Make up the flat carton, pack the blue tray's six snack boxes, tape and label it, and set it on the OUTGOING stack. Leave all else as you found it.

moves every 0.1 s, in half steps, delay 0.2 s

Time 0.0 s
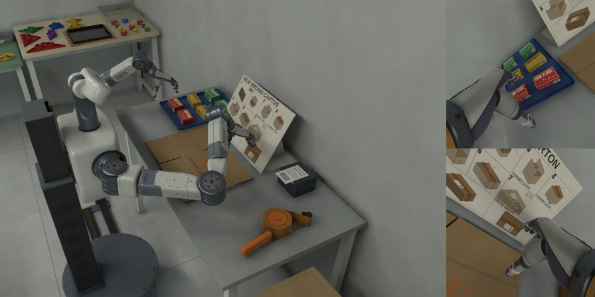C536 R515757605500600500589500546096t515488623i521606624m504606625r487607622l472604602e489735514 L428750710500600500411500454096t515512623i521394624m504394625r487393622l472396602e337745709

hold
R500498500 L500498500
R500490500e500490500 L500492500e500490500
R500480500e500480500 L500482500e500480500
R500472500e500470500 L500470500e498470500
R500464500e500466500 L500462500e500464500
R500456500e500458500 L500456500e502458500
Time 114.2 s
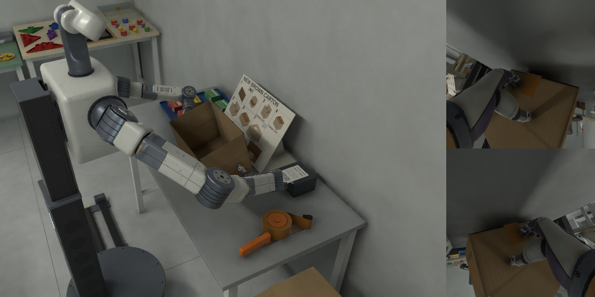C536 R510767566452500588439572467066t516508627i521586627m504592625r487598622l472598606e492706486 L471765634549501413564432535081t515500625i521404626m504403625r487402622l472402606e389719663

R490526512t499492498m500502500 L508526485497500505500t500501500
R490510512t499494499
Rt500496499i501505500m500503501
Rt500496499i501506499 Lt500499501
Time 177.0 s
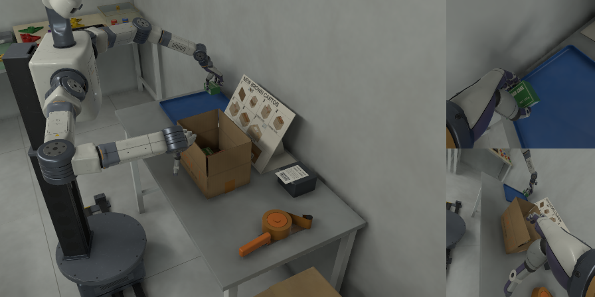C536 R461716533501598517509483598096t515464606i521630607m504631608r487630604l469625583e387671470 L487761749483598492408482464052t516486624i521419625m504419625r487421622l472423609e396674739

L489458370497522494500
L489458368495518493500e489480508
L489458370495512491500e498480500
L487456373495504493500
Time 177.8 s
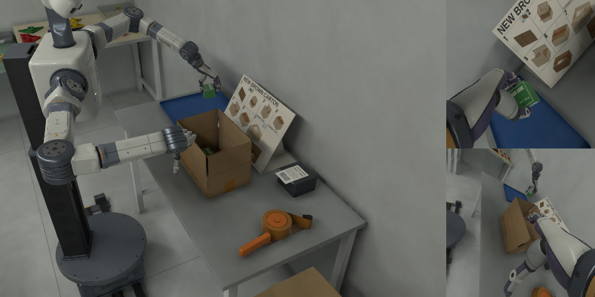C536 R461716533501598517509483598096t515464606i521630607m504631608r487630604l469625583e387671470 L482741698494599491402493484052t515487624i521419625m504420625r487421621l472423609e394667740

L498442379494476499500e565478458
L502444374496478503500e580476442
L504452376499480506500e586476429
L505452372501484506500e589474416
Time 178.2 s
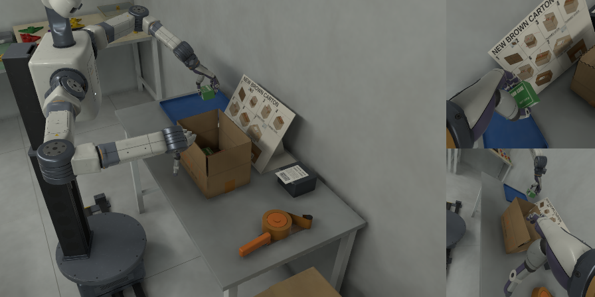C536 R461717533501599517509483598096t515464606i521630607m504631608r487630604l469625583e387671470 L481729673499599486405495469052t515487624i521420625m504420625r487421621l472423609e406662732

L505460372501488508500e583476407
L507464370501490510500e578472398
L507470368504492512500e574476384
L507484370504494516500e567488377
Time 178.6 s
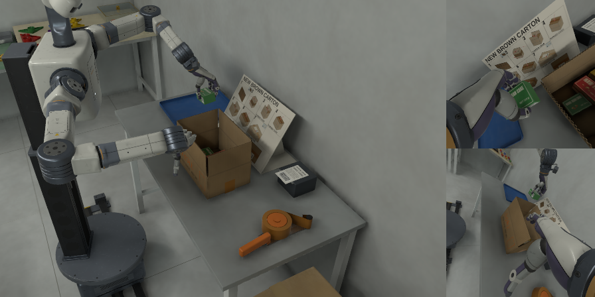C536 R461717533501599517509483598096t515464606i521630607m504631608r487630604l469625583e387671470 L482720647495599486409490459052t515487624i521420625m504420625r487421621l472423609e424657713

L508512374507496521500e559504368
L508550402507496519500e542528391
L505596449e523550438
L502624488e509564478
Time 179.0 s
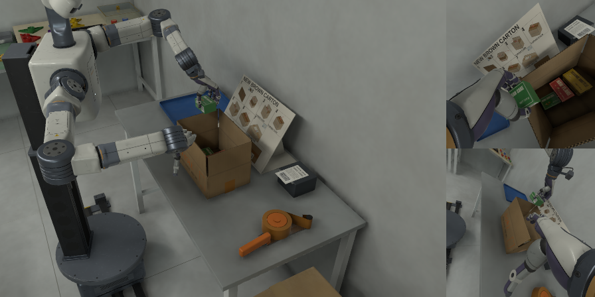C536 R461716533501599517509483598096t515464606i521630607m504631608r487630604l469625583e387671470 L483719620484598490413481455052t515487624i521420625m504420625r487421621l472423609e436658687

L501634506e503574492
L499636504e500576488
L498638500e497578482
L500622498e497566478
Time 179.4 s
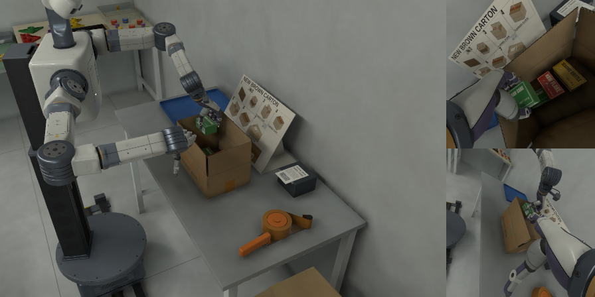C536 R461716533501599517509483598096t515464606i521630607m504631608r487630604l469625583e387671470 L484744617481598491414479454052t515487624i521420625m504420625r487421621l472423609e437672683

L500592500
L500556502t499488499i500507500m500505499r500502500
Lt500499500i500501500m500501500r500501500
L498506502t500502500i500498500m500498500r500498500l500498500
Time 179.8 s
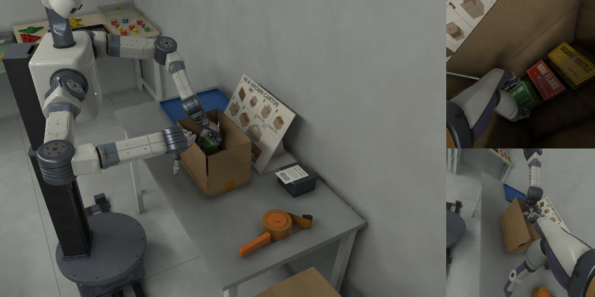C536 R461717533501598517509483598096t515464606i521630607m504631608r487630604l469625583e387671470 L484767616481598491414479454052t515487624i521420625m504420625r487421621l472423609e436683679

Lt500503500i500496500m500496500r500496500l500495500
L500500500t500503500i500495500m500495500r500495500l500494500
Lt500503500r500496500
Li500499500r500497500l501495500
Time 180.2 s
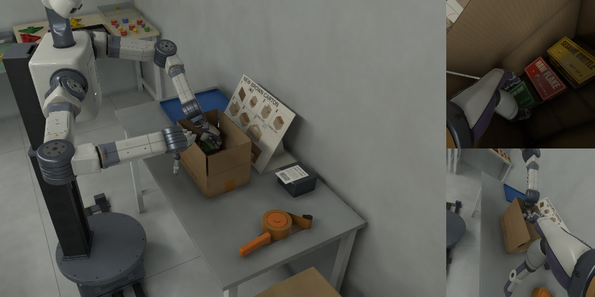C536 R461716533501598517509483598096t515464606i521630607m504631608r487630604l469625583e387671470 L483769617482598491414479454058t515490624i521416625m504417626r487418622l472420609e436684679

Lt500501500
hold
Ll499498500
Ll499498500
Lt500499500
hold
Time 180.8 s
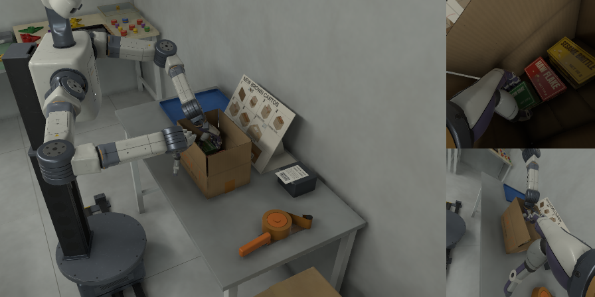C536 R461716533501598517509483598096t515464606i521630607m504631608r487630604l469625583e387671470 L483769617482598491414479454063t515492624i521414626m504414626r487414622l472412609e436684679

L500496500
L500470500
L500438500
L500408500e506444515
L500392500e505434518
L500384500e502432516
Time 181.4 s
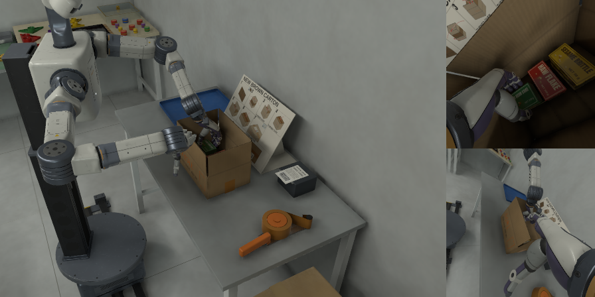C536 R461717533501598517509483598096t515464606i521630607m504631608r487630604l469625583e387671470 L483758617482598490414480454062t515492624i521414626m504414626r487414622l472412609e437678681

L500386500m500501500e500438516
L500386500e498436510
L500392500
L500428500
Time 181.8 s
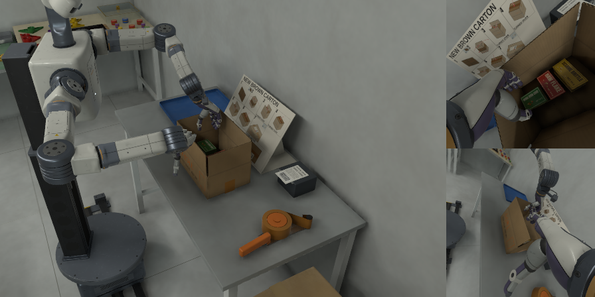C536 R461716533501598517509483598096t515464606i521630607m504631608r487630604l469625583e387671470 L484734617482598490414480454062t515492624i521414626m504415626r487414622l472412609e437664685

L500470500
hold
hold
hold
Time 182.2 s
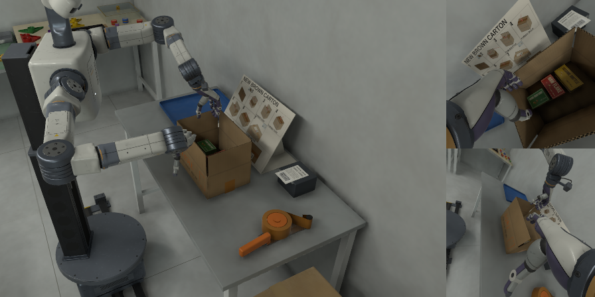C536 R461716533501598517509483598096t515464606i521630607m504631608r487630604l469625583e387671470 L483724617482598491414480454062t515492624i521414626m504415626r487414622l472412609e436659685

R503500518498500502500 L501450492471508510500
R504502538494500503500 L502400486440516519500
R505502550492500503500 L504374489424522519500e468504588
R506500552492500503500 L501380494423524515500
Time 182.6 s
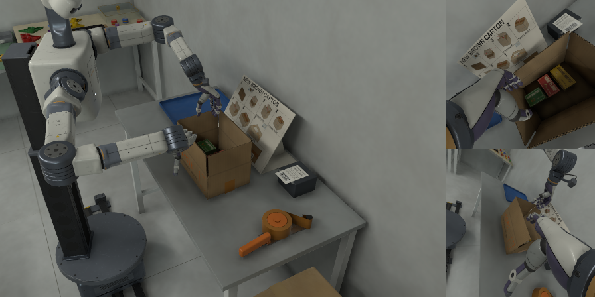C536 R461717536500599516509484598096t515464606i521630607m504631608r487630604l469625583e389673471 L483715614475593474413466463062t515492624i521414626m504415626r487414622l472412609e434659692

R505500548495502505500 L501384496423524511500
R505502546497502505500 L502388498422524507500
R507502546496500503500 L501396506421526502500
R507500547494498503500 L499406520422526495500
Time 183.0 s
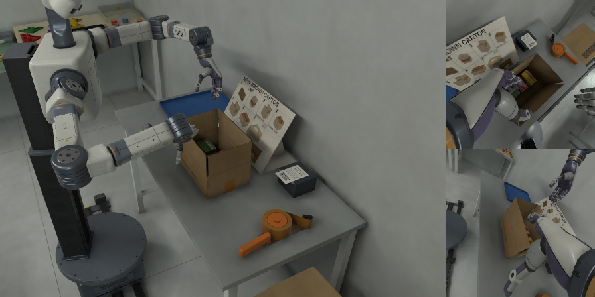C536 R462717546497599512510489599096t515464606i521630607m504631608r487630604l469625583e396679474 L483690612459565436414449502062t515492624i521414626m504415626r487414622l472412609e429666706

R507500547 L499424545423526487500
R507500547496498503500 L496446567428526480500
R509500545 L492482596442526474500
R511498545 L491516617459526468500e454570531
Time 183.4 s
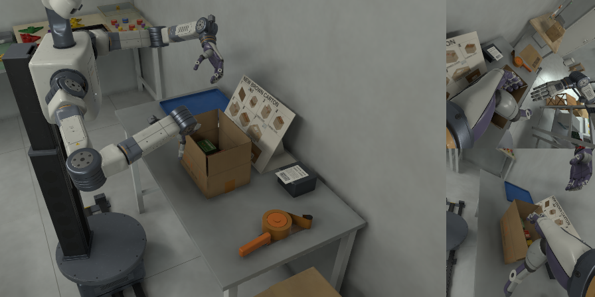C536 R464717556495600508509492599096t515464606i521630607m504631608r487630604l469625583e404684478 L482673619449531420415467542062t515492624i521414626m504415626r487414622l472412609e423682713

R510498543502498500500 L490544623479524465500
R512496543506496499500 L491558617493522467500
R512498541510498499500 L490570609507522467500
R514496540514500498500 L493576602515522463500
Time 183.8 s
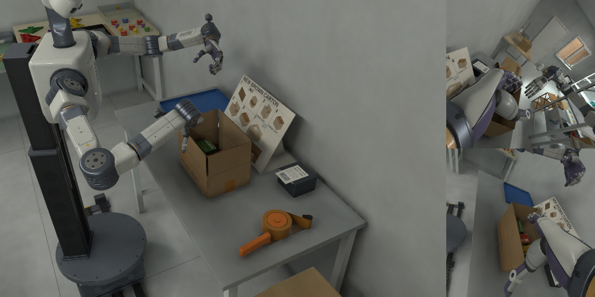C536 R466717565495599509507491599096t515464606i521630607m504631608r487630604l469625583e411688483 L480679643442529424420496560062t515492624i521414626m504415626r487414622l472412609e415693718

R514496540518500495500 L492582598522524460500
R514496540521502495500 L492586594528526457500
R512496541523504495500 L493584586535532450500e498480512
R512496539525504494500 L495582578540536445500
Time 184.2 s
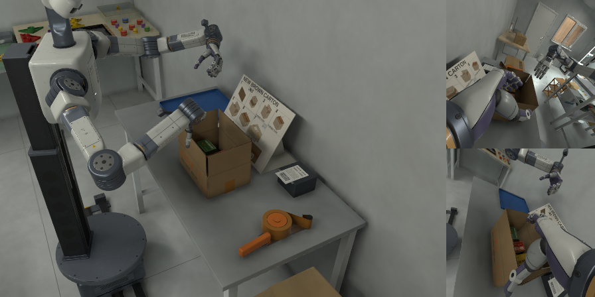C536 R469716574497598521507479598096t515464606i521630607m504631608r487630604l469625583e413692486 L478697664442554439431507572062t515492624i521414626m504415626r487414622l472412609e412694721

R510498539525504494500e497518507 L495572563542538443500
R510498539526506496500 L495566547542538443500
R508498541528506496500 L495558535542540441500
R508498541527506494500 L494552527540542444500
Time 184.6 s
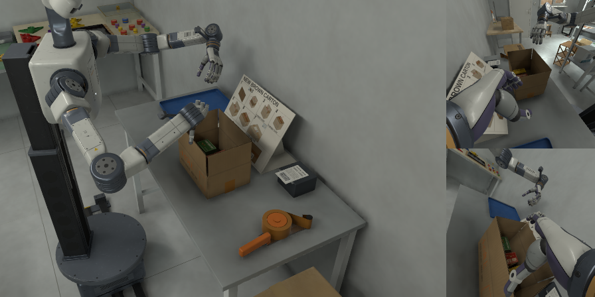C536 R471715582501593538509462592096t515464606i521630607m504631608r487630604l469625583e413696488 L478713678459587473455507589062t515492624i521414626m504415626r487414622l472412609e411690724

R508496541527506494500 L495546519540544445500
R508496539525506494500 L496540513539542452500
R506500525516504498500 L497526508526528468500
R503500508506502499500
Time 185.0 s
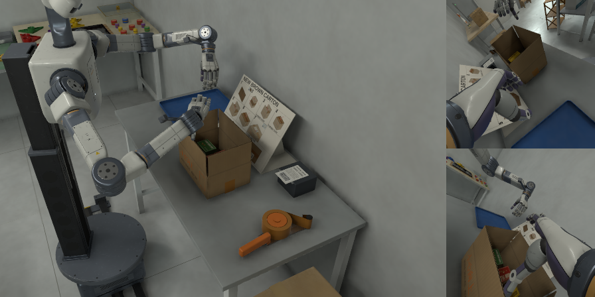C536 R473714592507583555511445583096t515464606i521630607m504631608r487630604l469625583e412703491 L478724684493599508484491598062t515492624i521414626m504415626r487414622l472412609e406691728

hold
L500500498500500500500
hold
hold
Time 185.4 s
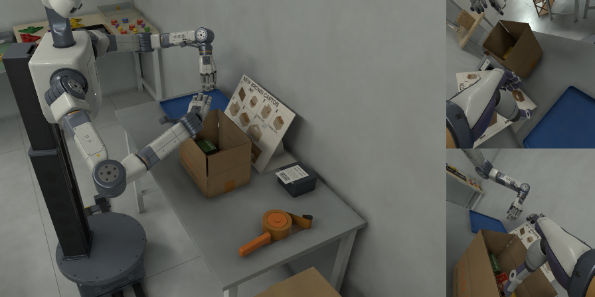C536 R474714593508582557512443581096t515464606i521630607m504631608r487630604l469625583e412704491 L478725685499599512488488599062t515492624i521414626m504415626r487414622l472412609e405691729

hold
R500500502
R501502504
hold
hold
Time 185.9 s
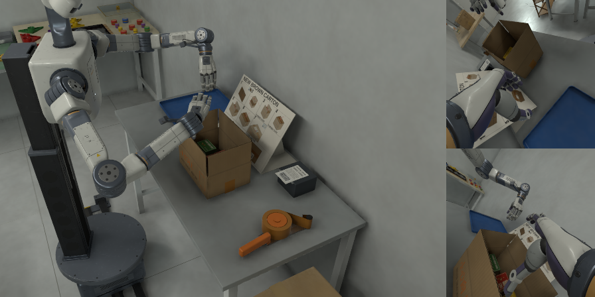C536 R474714593508582557512443581096t515464606i521630607m504631608r487630604l469625583e412704491 L478725685499599512488488599062t515492624i521414626m504415626r487414622l472412609e405691729

hold
B501498502
B503492507
B506484515
B509474524
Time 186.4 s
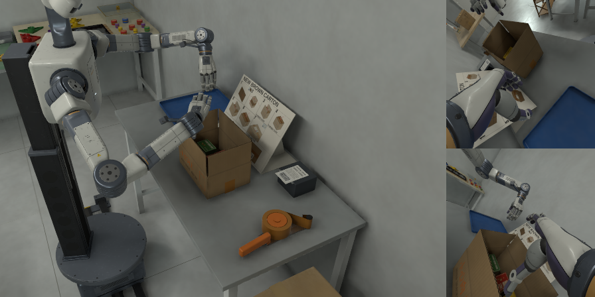C536 R474714593507582557511443581096t515464606i521630607m504631608r487630604l469625583e414704491 L478725685499599512488488599062t515492624i521414626m504415626r487414622l472412609e404691728

B512466532
B514457539
B514450545
B515443550
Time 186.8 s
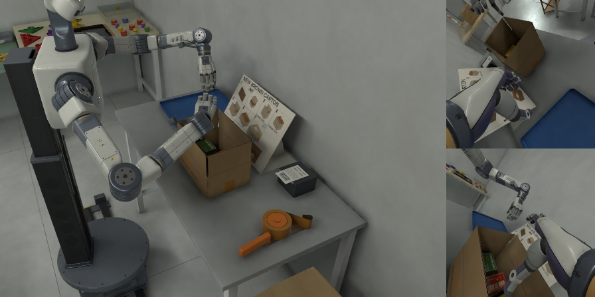C536 R483714592501582557503443582096t515464606i521630607m504631608r487630604l469625583e430704485 L477725683498599512478488597062t515492624i521414626m504415626r487414622l472412609e400691720

L500498498 B515438554
B512434557
B510431560
B507430560
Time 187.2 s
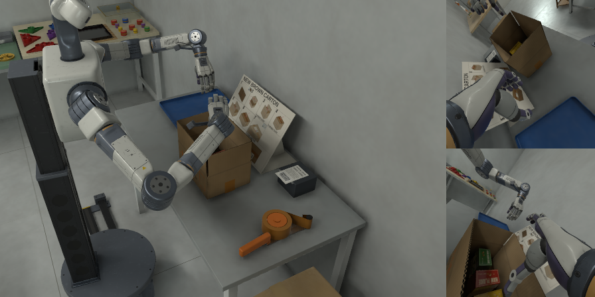C536 R493714589493582557491443582096t515464606i521630607m504631608r487630604l469625583e458704475 L473725679496599511464488593062t515492624i521414626m504415626r487414622l472412609e391691703

B504430560
B501431559
B498436555
B495440551
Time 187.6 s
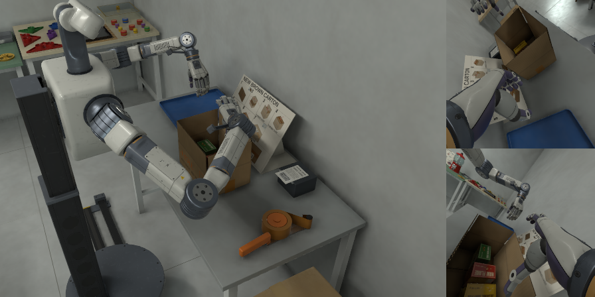C536 R501714585483582555477443579096t515464606i521630607m504631608r487630604l469625583e487704467 L466725670494599510448488585062t515492624i521414626m504415626r487414622l472412609e381691679

B494447546
B493454540
R500500502 B493463533
B494471526
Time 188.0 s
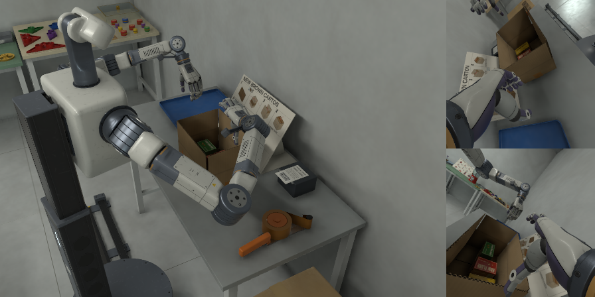C536 R504714581476582552466443575096t515464606i521630607m504631608r487630604l469625583e507704462 L458725660493599510437488577062t515492624i521414626m504415626r487414622l472412609e373691658

B495480518
B497489510
hold
hold
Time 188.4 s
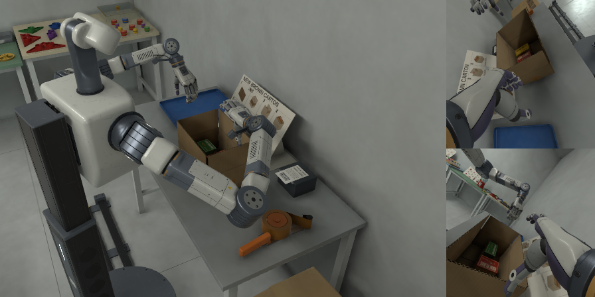C536 R505714579473582551462443573096t515464606i521630607m504631608r487630604l469625583e515704461 L455725656492599509433488573062t515492624i521414626m504415626r487414622l472412609e370691649

hold
hold
hold
hold
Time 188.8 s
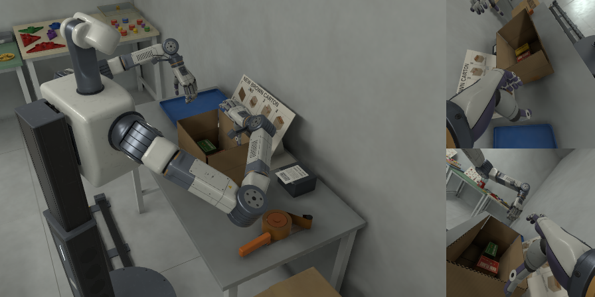C536 R505714580473582550462443573096t515464606i521630607m504631608r487630604l469625583e515704461 L454725657492599509433488573062t515492624i521414626m504415626r487414622l472412609e370691649

hold
hold
hold
Le507516495
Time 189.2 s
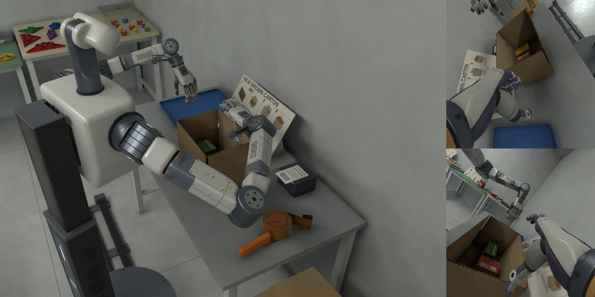C536 R505714579473582550462443573096t515464606i521630607m504631608r487630604l469625583e515704461 L455725656492599509433488573062t515492624i521414626m504415626r487414622l472412609e370691649

Le516540485
Le521550481
Le525546480
Le527546478
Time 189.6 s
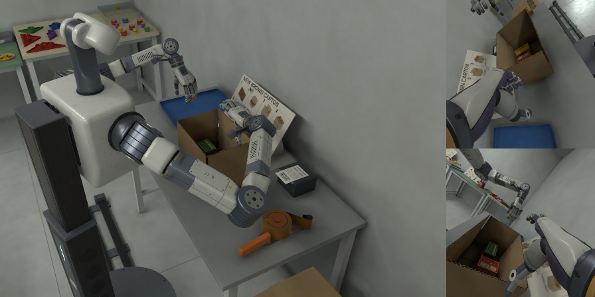C536 R505714579473582550462443573096t515464606i521630607m504631608r487630604l469625583e515704461 L455725656492599509433488573062t515492624i521414626m504415626r487414622l472412609e372697646

Le531544475
Le534544473
Le536540472
hold
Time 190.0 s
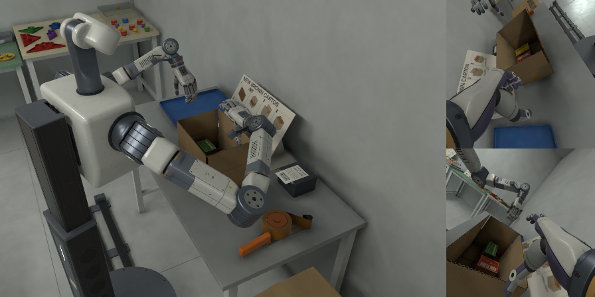C536 R505714579473582550462443573096t515464606i521630607m504631608r487630604l469625583e515704461 L455725656492599509433488573062t515492624i521414626m504415626r487414622l472412609e378707641

hold
hold
hold
Lt503499501i500498500m500499500
Lt528484500i501488499m500490501r500497500
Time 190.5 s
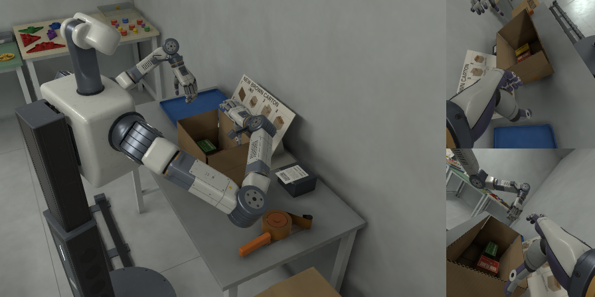C536 R505714579473582550462443573096t515464606i521630607m504631608r487630604l469625583e515704461 L455725656492599509433488573062t515492624i521414626m504415626r487414622l472412609e381709639

Lt550460488i503465490m500471500r499483500l498494498
Lt551437470i505455480m501450490r498465494l493482491
Lt522428456i504463479m501447478r496452481l490474484
Lt492441460i502480485m501463478r496461478l491475482
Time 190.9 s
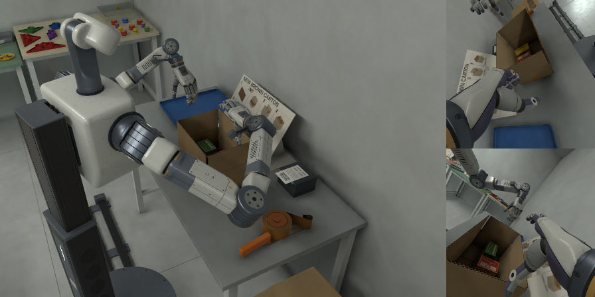C536 R505714579473582550462443573096t515464606i521630607m504631608r487630604l469625583e515704461 L455725656492599509433488573055t573443606i525374612m504374622r486387619l468400604e381709639

Lt483466477i501491492
Lt487487492i501493493m500494494r499491491
Lt493496499l499497496
R498520502 L498518502t496498499l499497496
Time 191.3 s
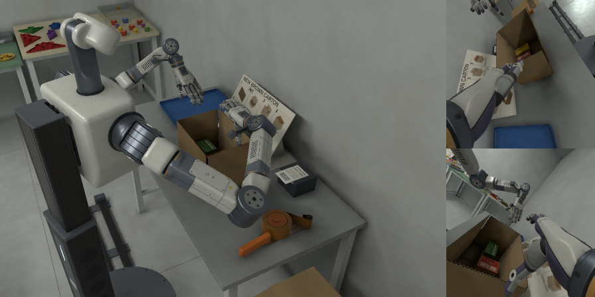C536 R505714579473582550462443573096t515464606i521630607m504631608r487630604l469625583e515704461 L455725656492599509433488573030t560398575i526360600m505347603r482357599l461380589e381709639

R495558507 L495558509e475510498
R490582516 L495582507e473518494
R486570526 L501570496
R481544535 L511544478
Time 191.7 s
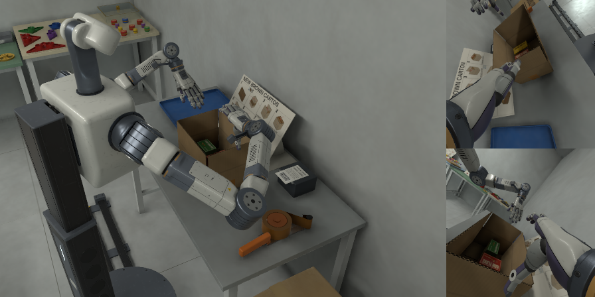C536 R504723581473582550462443573096t515464606i521630607m504631608r487630604l469625583e513709462 L454734657492599509433488573029t555396574i527357597m504346602r482355597l460377585e377711639

R480520541502502498500 L521516465502500502500
R478508544 L524502456505500503500
R474508546 L525498452507500505500m500502502
R475512548 L526504454507500507500m500503502
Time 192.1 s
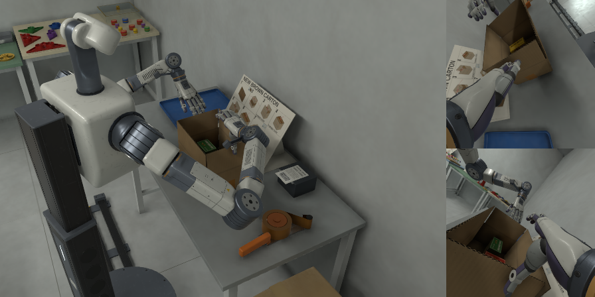C536 R500730588474582551462443573096t515463606i521630607m504631608r487630604l469625583e512713468 L457740651491599510433486573029t556396574i527357597m504347603r482355597l460377585e378715636

R476518546 L524512456507502507500m501501501
R480526541 L522522458507502509500m501498497
R479532537t500501501e493516533 L520530461507502509500m502496495
R483538533e490516528 L519534465507502509500
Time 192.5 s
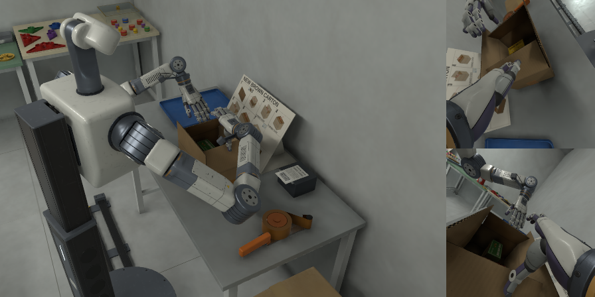C536 R496733597474582551462443573096t515463605i521630607m504631608r487630604l469625583e511716476 L462741642487598515434480572028t556396574i527357597m502350605r482355597l460377585e382716634

R484544529 L516538469509502509500m503496495
R487548524 L514540474509502507500m504495495
R490552518t499501502 L511544480507502507500m504496495
R494548513498500500500 L503520495m503498498
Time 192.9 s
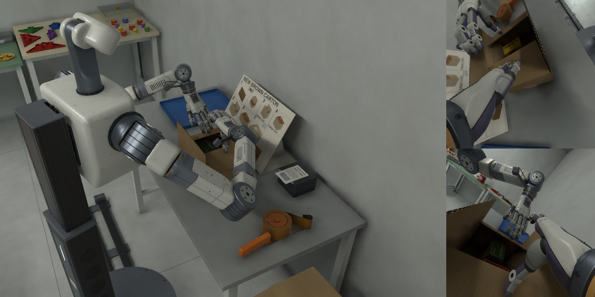C536 R493741603474582551462443573096t516463605i521630607m504631608r487630604l469625583e509720482 L465748637482596521435473571029t556396574i527357597m504346601r482355597l460377585e385719632

R495534509494500499500t499502502 L489470520498500502500
R497520507489500496500 L477422538495500495500m502499499
R497512507487500494500 L470400545490498489500m501501501
R497512505487500492500 L468414531487496484500m500501502e460468532
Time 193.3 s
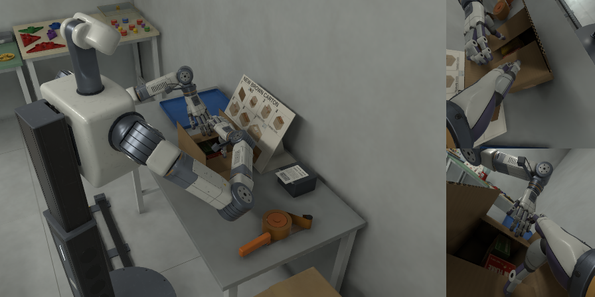C536 R492748605476585546461448576096t515464606i521630607m504631608r487630604l469625583e508721484 L463743639482596520435473571031t556396574i527357597m506344598r482355597l460377585e384717633

R499512504484500490500 L468440505486490476500m499502503e436486522
R500512502482500490500 L468472478488486471500m498502503
R500512500484500490500 L470494462487484470500
R500514498485500492500t499500500 L473508453487482470500m499501501
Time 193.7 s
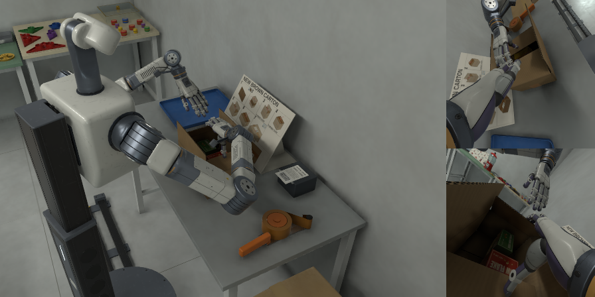C536 R492751605482592536458460581096t515465607i521630607m504631608r487630604l469625583e511717488 L457730641498599511427491568030t556396574i527357597m505346601r482355597l460377585e373714637

R502514500485498492500m501499500 L477512451487482468500
R504514499485500492500t500498498i500499500 L477512451489482467500
R502514500485500492500m501499501 L477514451489482467500
R502514498485500492500t500498498 L475514451487484470500
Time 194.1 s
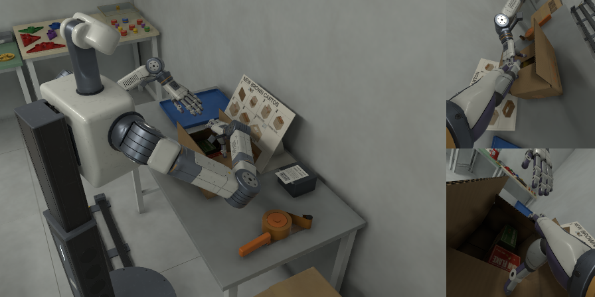C536 R492753605488596524456473585096t515465607i521630607m504631607r487630604l469625583e513714492 L452732629522597503419517557029t556396574i527357597m504347602r482355597l460377585e356724629

R502514498485500492500t500498498m500498501e509482521 L475514451487484470500
R504514497483500492500t500498499i500499501 L477514451487482468500
R502516498482500490500 L476514449489482467500
R502518500482500490500m499498502 L476514449489484467500
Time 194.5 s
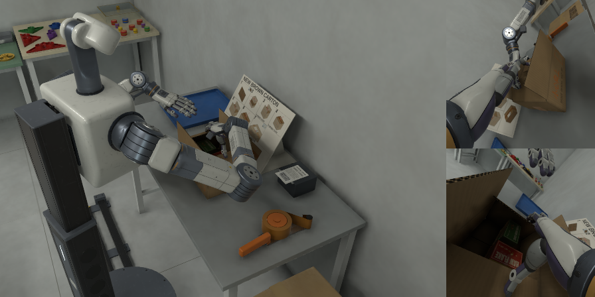C536 R492755604492599515455483588096t515463605i521630606m505631607r487630604l469625583e514710496 L448734621541591499419537546029t556396574i527357597m504347602r482355597l460377585e339731615

R502518500483500492500t499500500 L477514451489484469500
R502518498485500494500t499500500 L485522456491484469500
R504520497487500494500i500499501 L502536457497488466500e475526384
R504520497t500501500i500499501 L521550463505494465500e498528393
